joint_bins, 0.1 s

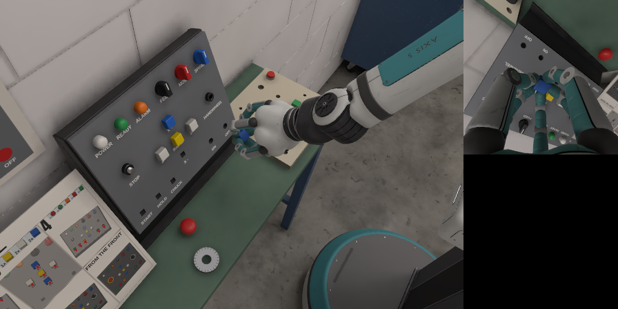R joints -36 18 124 -86 24 43, 575 250 207, 68 -1 -73, 24 95 20, 18, tips 0 -16 146, 18 -6 146, 11 15 146, -10 13 145, -16 -5 146. Torso joints 774. Base. Camera 341 665 831, 30 -47 -83, -82 -58 4

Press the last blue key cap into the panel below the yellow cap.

118 137 127 104 144 159 5 128 128 128 128 128 128 128 128 128 128 128 128 128 128 128 128 128 128 128
